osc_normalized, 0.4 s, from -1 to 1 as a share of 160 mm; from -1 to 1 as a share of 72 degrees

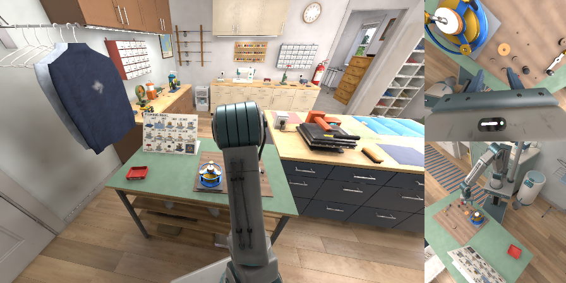R 503 -161 977, 0 1 -100, 38 -92 -1, 52. Base. Camera 22 123 1541, 78 -26 -57, -31 -95 0

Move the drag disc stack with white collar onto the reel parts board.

[0.267, 0.427, 0.221, 0.000, 0.000, 0.000, 0.06, 0.000, 0.000, 0.000]
